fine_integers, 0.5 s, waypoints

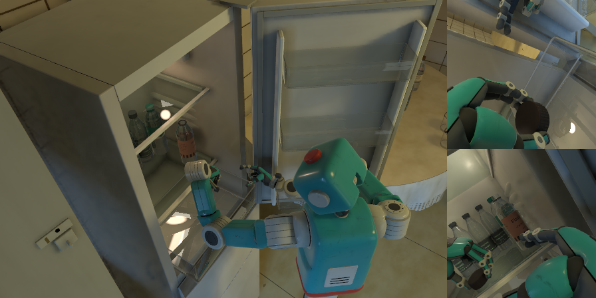R 309 216 1234, -13 99 4, 99 13 8, 63, tips 10 -8 81, 16 69 82, 4 70 83, -7 26 44, -14 25 40. L 308 328 1217, 11 13 -99, -77 64 0, 26, tips 10 -11 82, 16 -46 83, 4 -47 82, -6 -28 37, -14 -27 34. Camera -506 291 2143, 73 -1 -69, -8 -99 -7
30899,21618,123433,-10432,-12954,-11921,6340,999,-779,8127,1559,6928,8217,379,6988,8271,-683,2640,4369,-1404,2493,4022,30819,32784,121741,-12716,27019,1156,2558,977,-1066,8205,1648,-4576,8321,425,-4654,8184,-643,-2797,3667,-1443,-2734,3351

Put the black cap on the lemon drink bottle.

30883,21617,123441,-10431,-12955,-11923,6340,982,-761,8133,1493,6947,8209,360,6988,8271,-711,2657,4440,-1344,2498,4041,30178,28808,122959,-7357,29408,908,1034,1092,-2246,7995,1507,-3912,8152,412,-4132,8028,-648,-2808,3646,-1399,-2659,3438
